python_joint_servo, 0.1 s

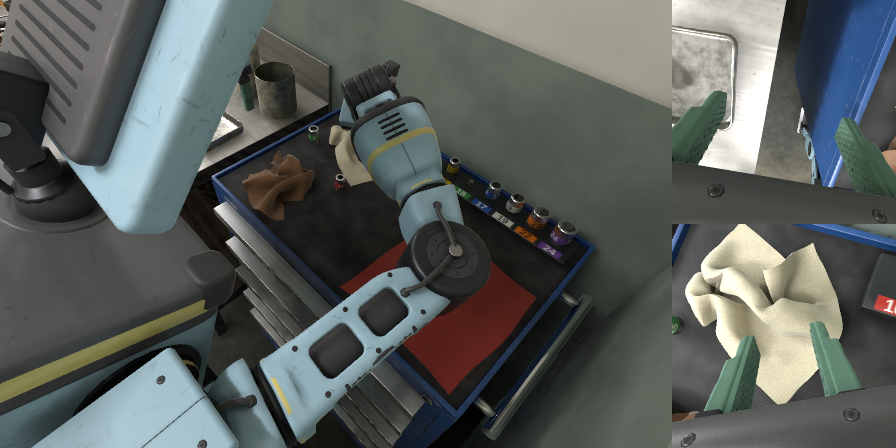R joints 114 11 -79 78 68 -72 37, 635 43 247, 49 31 -81, 52 -85 0, 41. L joints 111 59 -69 98 89 -106 36, 507 362 243, 5 0 -100, -4 -100 0, 88. Torso joints 436. Base. Camera 117 -381 761, 44 45 -78, 73 -69 1
right.servo_j([1.988, 0.193, -1.382, 1.363, 1.183, -1.251, 0.643])
right.gripper.move(0.041)
left.servo_j([1.934, 1.030, -1.211, 1.712, 1.561, -1.849, 0.636])
left.gripper.move(0.088)
torso.move(0.436)
base.move(0.000, 0.000, 0.000)

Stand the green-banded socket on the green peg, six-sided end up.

right.servo_j([1.979, 0.104, -1.381, 1.284, 1.206, -1.216, 0.558])
left.servo_j([1.931, 1.030, -1.213, 1.712, 1.561, -1.846, 0.634])
